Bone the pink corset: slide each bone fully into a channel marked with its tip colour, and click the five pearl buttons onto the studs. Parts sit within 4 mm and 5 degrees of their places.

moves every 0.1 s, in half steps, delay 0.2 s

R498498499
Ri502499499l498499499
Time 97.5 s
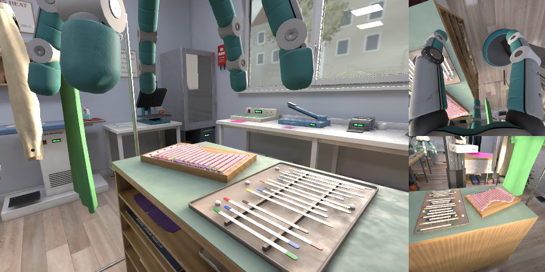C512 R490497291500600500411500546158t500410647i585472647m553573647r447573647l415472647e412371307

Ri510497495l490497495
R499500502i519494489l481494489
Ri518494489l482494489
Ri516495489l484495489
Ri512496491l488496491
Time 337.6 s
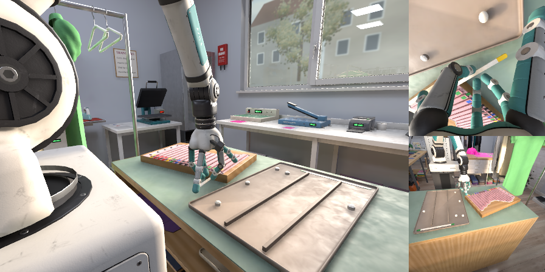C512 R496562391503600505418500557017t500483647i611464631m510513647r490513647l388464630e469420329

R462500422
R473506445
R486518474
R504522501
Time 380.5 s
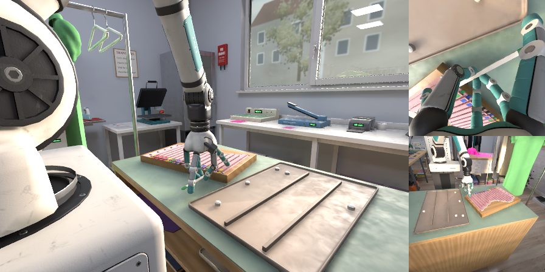C512 R496564404502600504417500556010t500487647i605466635m508511647r492510647l394466635e471426338

R515498521
R508498508
R502498501
hold
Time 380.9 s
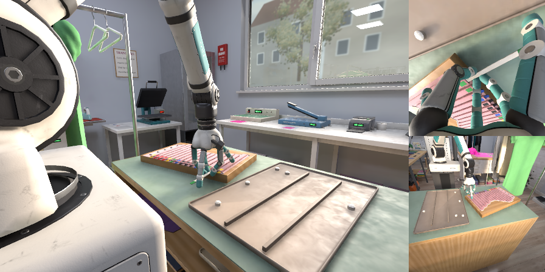C512 R500565410503600504417500556010t500487647i605466635m508511647r492510647l394466635e472428341

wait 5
Rt500501499m499499499r501499499
Rt500499500m500499500r500499500
Rm500501500r499501500
Rm501501500
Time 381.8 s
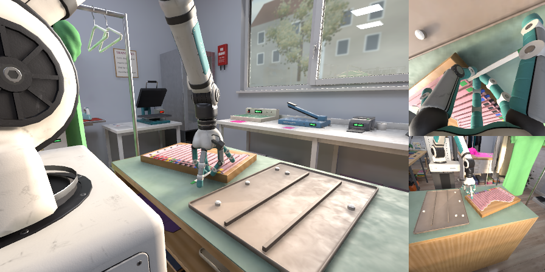C512 R500564410503600505417500556010t500487647i605466635m508510646r492511647l394466635e472428341

Rt500499500m501502500r499502500
Rr499502500
Rt500498500m501502500r498503500
Rm501501500
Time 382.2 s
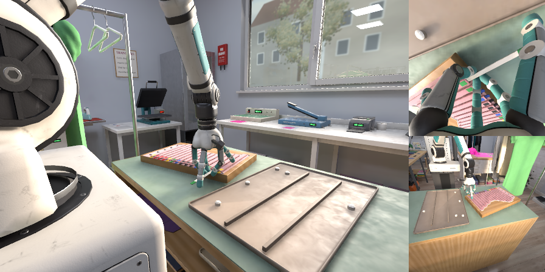C512 R500564410503600505417500556013t500485647i605466635m509512646r492511646l394466635e472428341

R495492488r497503501
R484480473r497503502
R472478449i502499499r499501501l498499498
R461486428i505499496r501500500l496499496
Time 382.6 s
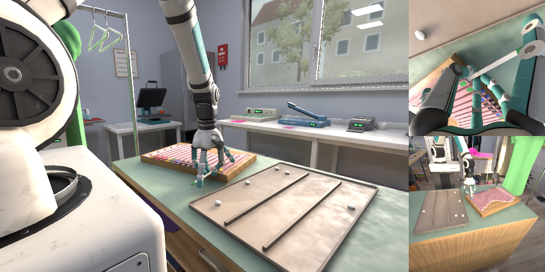C512 R499564409503600504417500556017t500484647i605466635m510513647r490513646l394466635e471426339

R457496412i506498496l495498496
R454500407i505499496l495499496
R456500414r501499500l497499497
R463500428i502500499
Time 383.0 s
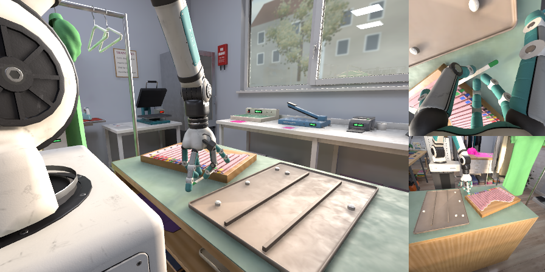C512 R491561394503600505417500556017t500484647i610464631m510513647r490514647l389464631e466419329

R476506450l498499498
R488518474l498499498
R504522501
R517512523i501499498l497499497
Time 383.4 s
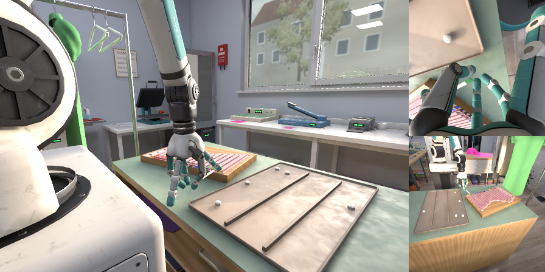C512 R484563381503600505417500556017t500484647i612464630m510513647r491513647l390464632e464416324

R530500543
R541496556i503499497
R548496568i502499498
R550496571
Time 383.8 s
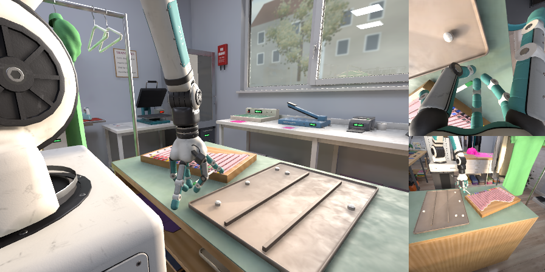C512 R488565387503600504417500556017t500484647i610464632m510513647r491513647l389464631e467420330

R547496566i503499497
R539496556
R531498541
R522498528
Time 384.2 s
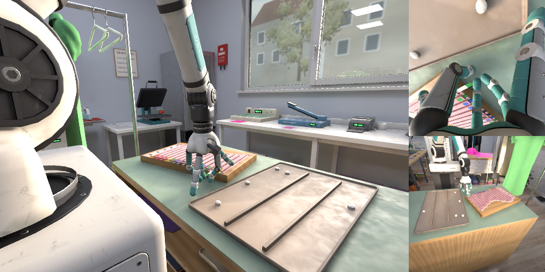C512 R499565402503600504417500556017t500484647i611464631m510513647r491513647l388464630e472426338

R512498516
hold
Rr497500500
Rr496500501
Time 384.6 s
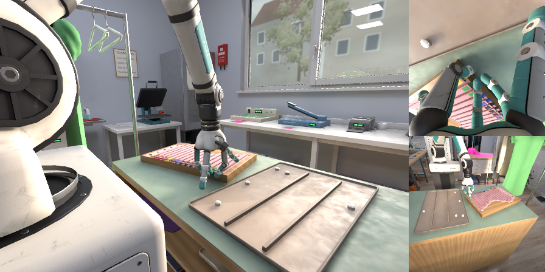C512 R502565407503600504417500556015t500484647i611464631m510513647r494513646l388464630e474428340

Rr495500501
R497490495r494500501
R495474488
R493454478r495500501
R498438468498502501500r499500501
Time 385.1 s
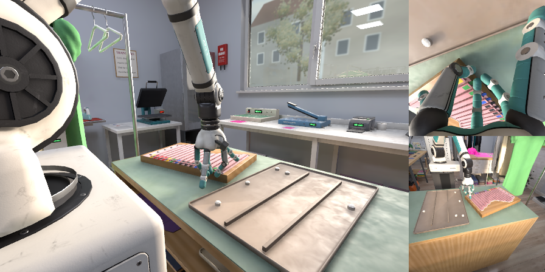C512 R502563407503600505417500556017t500484647i611464631m510513647r489513646l388464630e473426338

R503434457495500503500r502500500
R506442444495500505500
R507454442495500505500
R506464454495500503500
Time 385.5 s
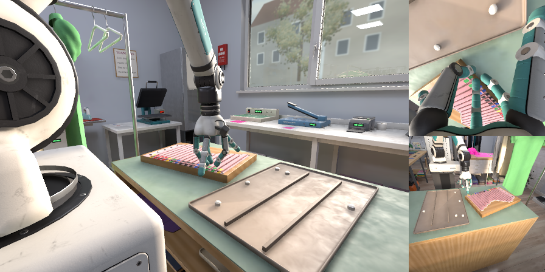C512 R502550398501600503417500556017t500484647i611464631m510513647r489513647l388464630e470419328

R503478472
R502490486
hold
hold
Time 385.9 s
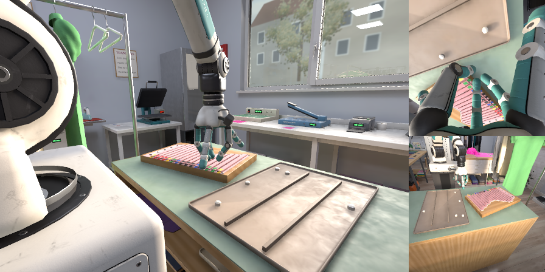C512 R503545392500600501417500556017t500484647i611464631m510513647r490513647l388464630e469416322

Rm500501500r500501500
R499498498t500489504m506509504r494509504
Rt500465507m520528507r480528507
Rt500445504m533545504r468544504
Rt500446498m533546498r467546498
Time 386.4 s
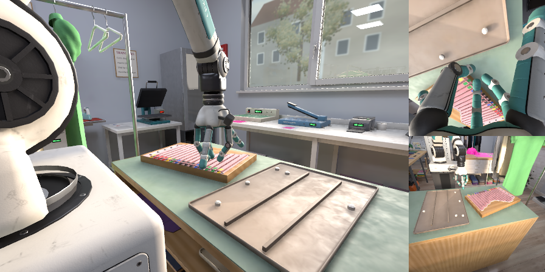C512 R503545392500600500417500556040t500471651i611464631m516522651r484522651l388464630e468416322

Rt500459493m526535494r475535494
Rt500477493m515520493r485521493
Rt500489496
hold
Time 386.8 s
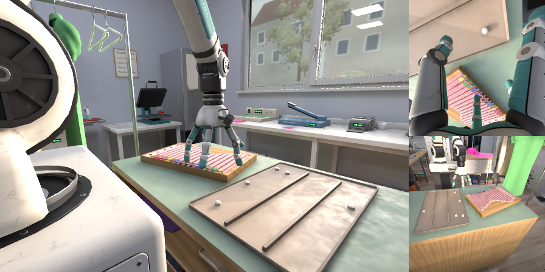C512 R503545392500600500417500556156t500413648i611464631m550569649r450569649l388464630e468416322

hold
R512496478t500512500i501500499m498497500r502498500l499500499
R528494456t500514500m496494500r504494500
R545492431t500512500m494492500r506492500
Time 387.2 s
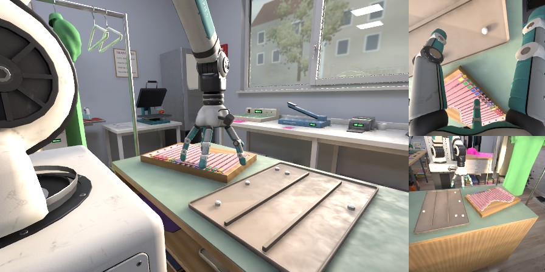C512 R504545391500600500417500556158t500412647i611464631m552572646r447572647l388464630e469416321

R555490417t500508500m494492500r506492500
R559492408t500506500m494492500r506492500
R562492405t500505500m494492500r506491500
R562490405t500504500m493491500r507491500
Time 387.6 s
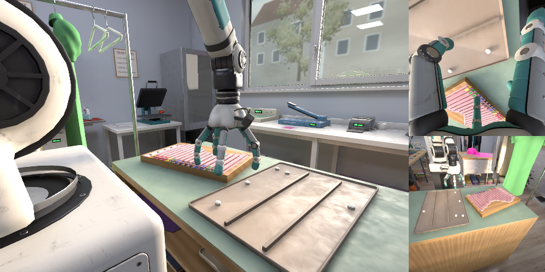C512 R515544375500600501417499556135t500426647i610464632m545562647r455562647l389464631e470413313

R562490405t500505500m493491500r507491500
R564490405t500506500m493491500r507491500
R564490403t500507500m493491500r506491500
R561490406t500507500m493490500r506491500
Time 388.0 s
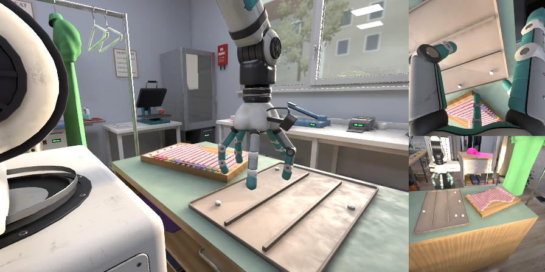C512 R528542355500600501417499556113t500433647i610464632m537551647r463551647l389464631e471411305

R556492413t500508500m493490500r507491500
R544494433t500508500m493490500r507490500
R531494452t500508500m493490496r507490497
R517496475t500508500m493490492r507490493
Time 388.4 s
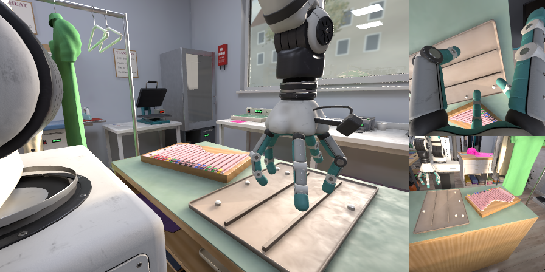C512 R540541337500600501417499556089t500442647i610464632m529540647r471541647l389464631e473411300

Rt500509500m494491489r507491489
Rt500510498m494492490r506491489
Rt500511494m494492493r506492492
Rt500511490m494492497r506492496
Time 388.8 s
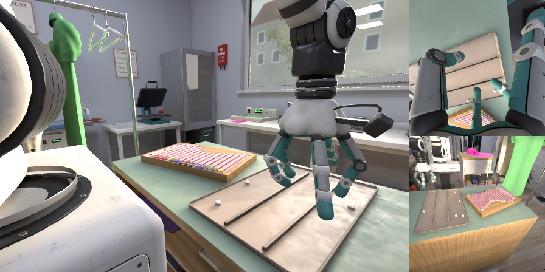C512 R542540334500600500417500556061t500453647i610464632m520527636r480528636l389464631e473411299

Rt500511489m494492499r506492499
R499500498t500510492m497496500r503496500
Rt500510496m498497500r503496500
Rt500508498
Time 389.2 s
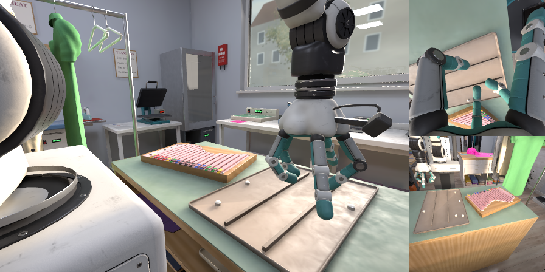C512 R542540334500600500417500556037t500467635i610464632m514519633r486519633l389464631e473411299

Rt500507499
Rt500505500
Rt500498499i501499499m499498499r501499499l499500499
Rt500500499i502499497m500500499r500500499l498499498 B500503500
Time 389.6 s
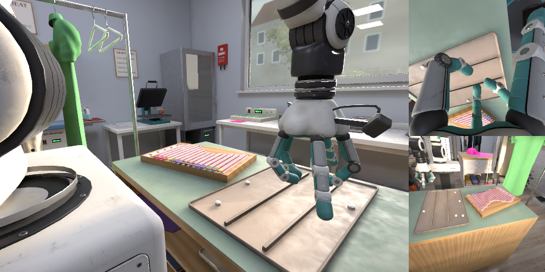C512 R542540334500600500417500556028t500477633i610464632m513518633r488517633l389464631e473411299

Rt500502500i503499497r500501500l497499497 B500511500
Rm500501500 B499523500
Ri504499496l498499498 B499535500
Ri503499497 B499545500
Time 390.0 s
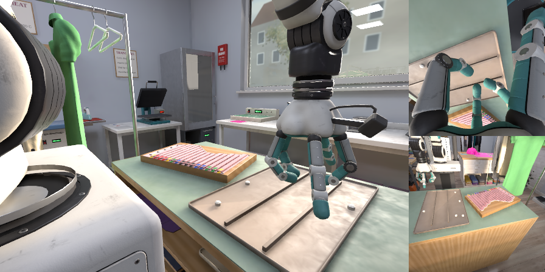C512 R540541337500600501417499556027t500478633i610464631m513517632r488517632l388464630e470411303

B498553500
B498558500
B498561500
B498562500
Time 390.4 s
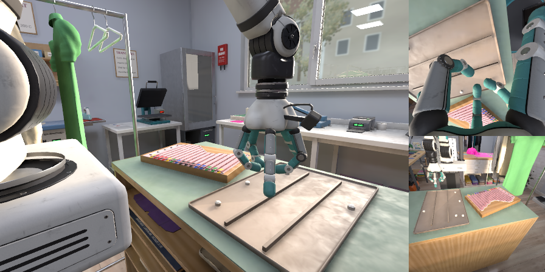C512 R525540354500600500417500556027t500479633i611464631m513518632r488518632l387463629e456411319

B498560500
B498556500
B499549500
B499540500
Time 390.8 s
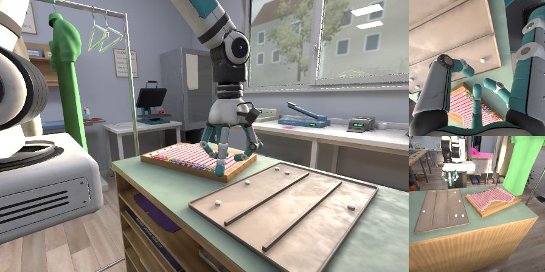C512 R508540373500600500417500556027t500479633i611464631m513518632r488518632l387463629e439411338

B499528500
B499516500
hold
hold
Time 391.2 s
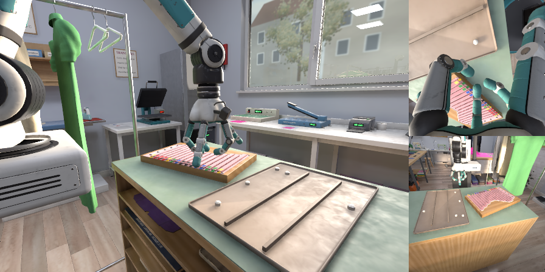C512 R499540383500600500417500556027t500479633i611464631m513518632r488518632l387463629e431411347

hold
hold
hold
hold
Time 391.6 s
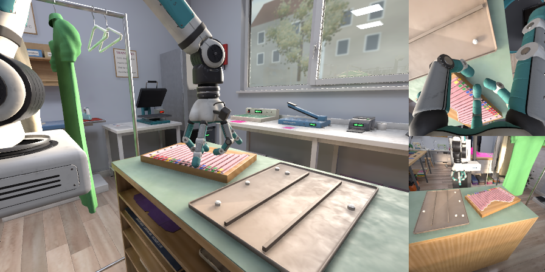C512 R499540383500600500417500556027t500479633i611464631m513518632r488518632l387463629e430411347

hold
R502514492
R505534487
R509554482
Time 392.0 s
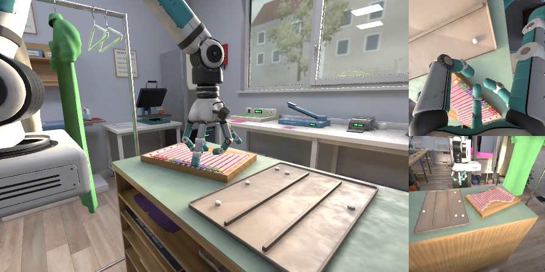C512 R499541382500600500417500556027t500479633i611464631m513518632r488518632l387463629e431411348

R512566478
R512570476
R512566476
R509550482
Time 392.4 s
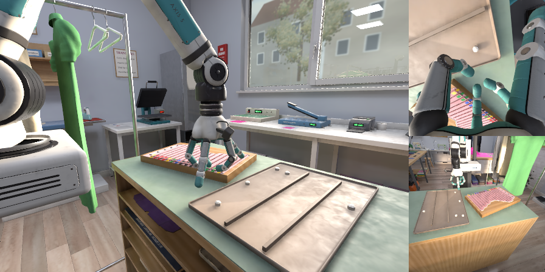C512 R502555378500600500417500556027t500479633i611464631m513518632r488518632l387463629e441415351

R505532487
R502516492
R501506496
R499502498
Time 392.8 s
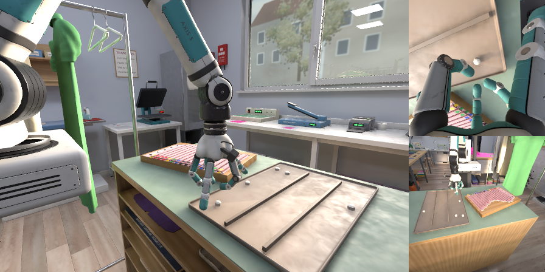C512 R503563376500600500417500556027t500479633i611464631m513518632r488518632l387463629e448418352

R499500498
hold
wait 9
R503510490
R505524483
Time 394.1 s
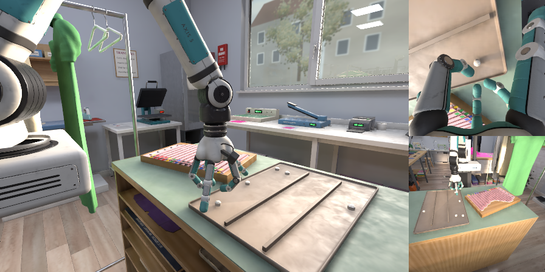C512 R503564376500600500417500556027t500479633i611464631m513518632r488518632l387463629e448418353

R505536483
R504538486
R500534492
R499524496
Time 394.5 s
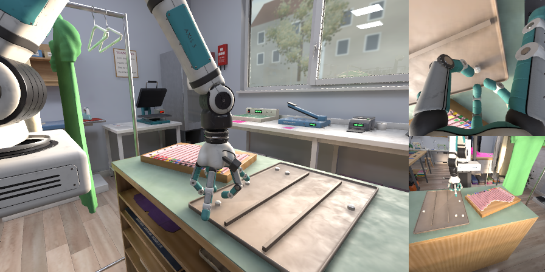C512 R504569373500600500417500556027t500479633i611464631m513518632r488518632l387463629e453422353

R499512498
hold
Rr499499500
hold
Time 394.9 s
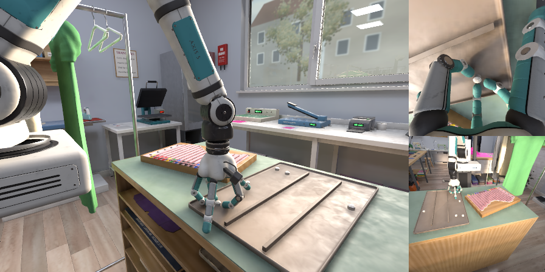C512 R505574372500600500417500556027t500479632i611464631m512518632r488518632l387463629e456423354

Rt500501500i501500498m500499500r500498500
Rt500505500m498496500r503496500
hold
Rt500504500m497496500r503496500
Rt500504500m497496500r503496500
Rt500504500r503496500
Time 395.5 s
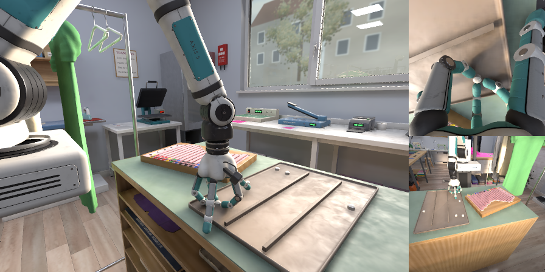C512 R505574372500600500417500556019t500483632i609465633m511515632r489514632l387463629e456423354

Rt500504500m497496500r503496500
Rt500500499m499500500r500500499
Rt500502498i503499498m499498498r501499498l502501502
Ri499500500l505502504
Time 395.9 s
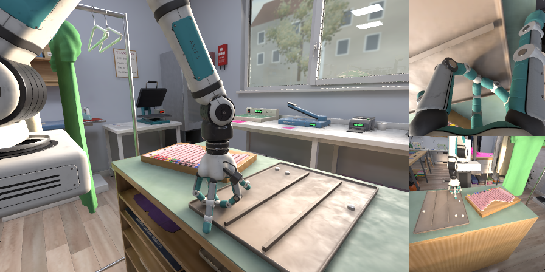C512 R504574372500600500417500556013t500486633i609465633m509512633r492511633l387463629e456423354

Ri498501502r502498499l506502505
Ri495502504l506502505
Ri494502505l506502505
Ri496501503l506502505
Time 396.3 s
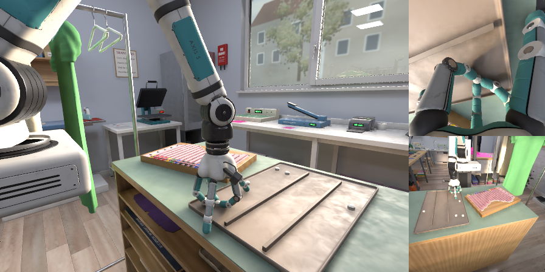C512 R504574372500600500417500556013t500486632i608465634m509512632r492512632l391465633e456423354

Ri496501502l506502505
R499498498
R499486498i497501502r501498499
R496470499i495501503l503501502
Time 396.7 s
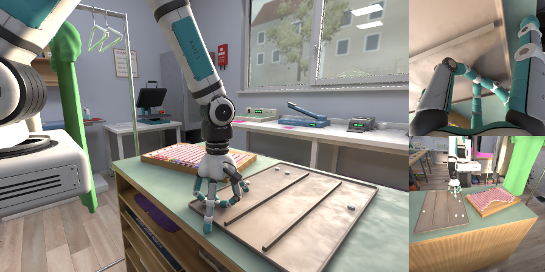C512 R505574372501600501417500556013t500486632i603467637m509512632r492511632l393465634e456423354

R498452501
R496442509i497501502m498499499l501500500
R492446523l503501502
R487456536l504501503
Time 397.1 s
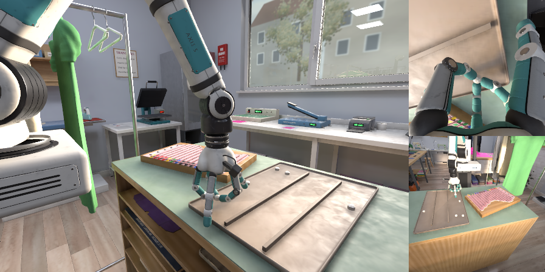C512 R504566373500600500417500556013t500486632i598468640m509512632r492511632l397467637e449419352

R482472555498500501500m499498499l505501503
R476484570
R472492586498500499500l501501501
R468496593
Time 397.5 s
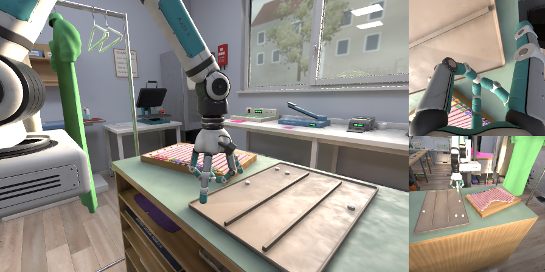C512 R501559382500600499417501556013t500486632i597468641m509512632r492511632l402468640e443417355

R466496601
R467496603500500500500
R468496601l499499499
R466496601500500500500
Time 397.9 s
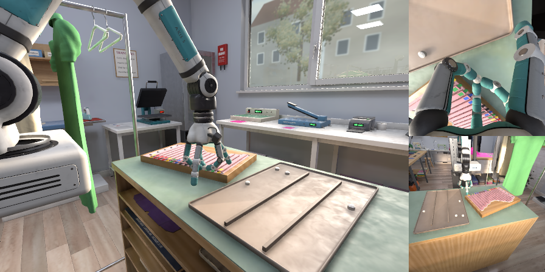C512 R494558403501600498417502556013t500486632i597468641m509512632r492511632l401468641e441419364

R466496601500500500500
R466496601498500499500l501500500
R466496601
R466496601500500500500
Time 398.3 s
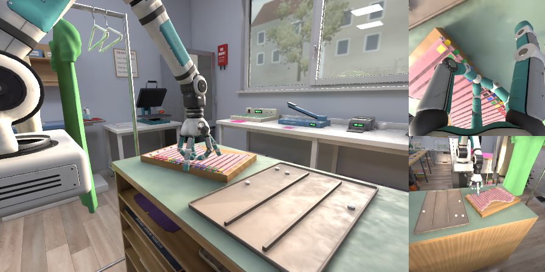C512 R487557425501600496417503556013t500486632i597468641m509512632r492511632l401467640e440422374

R468496601
R468496601500500500500
R466496601
R466496601500500500500
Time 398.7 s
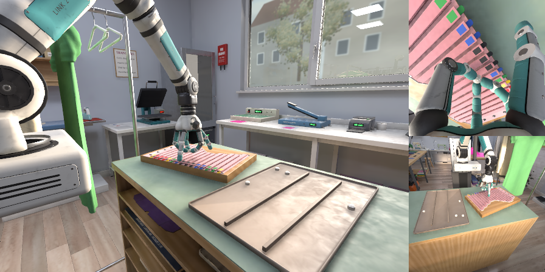C512 R480557447501600495418504556013t500486632i597468641m509512632r492511632l402468640e438429386

R466494599500500500500
R468494599
R468494601500500500500
R466496601498500499500
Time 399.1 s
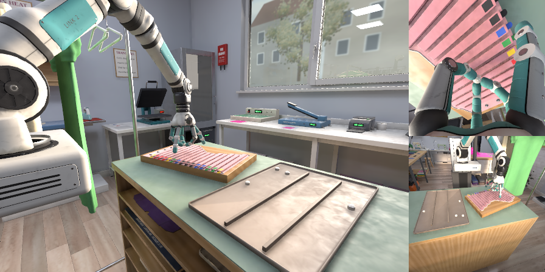C512 R473556469502600493418505556013t500486632i597468641m509512632r492511632l402468640e436438397

R467496597
R470496591
R474496578501500498500
R478496560
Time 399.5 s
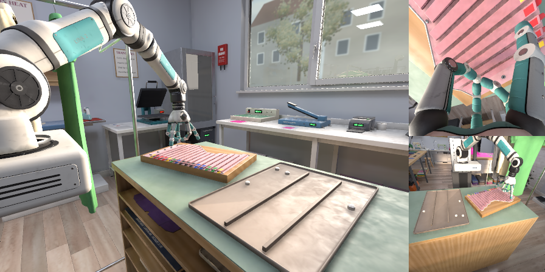C512 R466556491502600492418506556013t500486632i597468641m509512632r492511632l402468640e434452409

R485496542
R492496525
R495498513
R496498507
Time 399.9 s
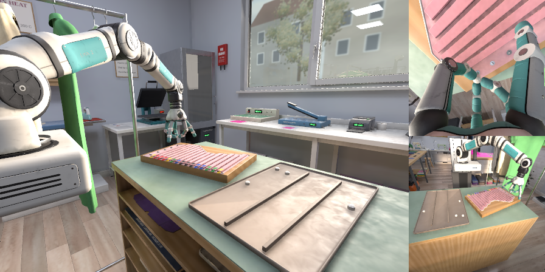C512 R462555503503600491418507556013t500486632i597468641m509512632r492511632l402468640e432462415

hold
hold
hold
hold
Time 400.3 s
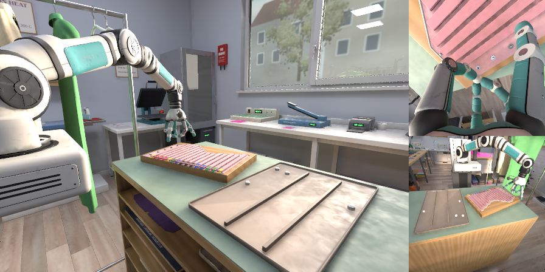C512 R461555505503600492418507556013t500486632i597468641m509512632r492511632l402468640e432464416

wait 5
R501496496
hold
hold
Rr502498498
hold
hold
hold
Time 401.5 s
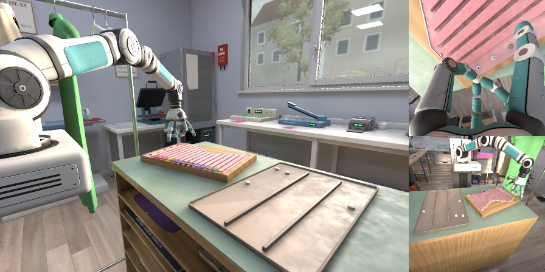C512 R461555505503600492418507556013t500486632i597468641m509512632r492511632l402468640e432464416

hold
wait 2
R497514495
R497530495t500502499i501500499m500499499
R497538497t500501500i502499499m500499500r501499499l498500499
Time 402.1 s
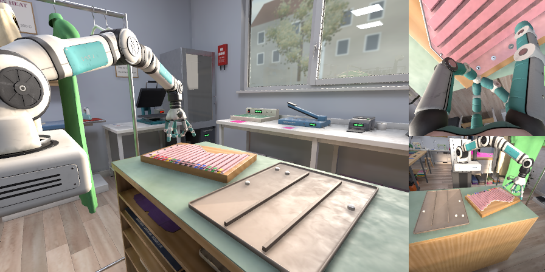C512 R461556505503600492418507556013t500486632i597468641m509512632r492511632l402468640e432464416

R497532497i504499498l497499498
R497522497i504499497l496499497
R499514496i504499497l496499497
R499508496i504499497r500499499l496499497
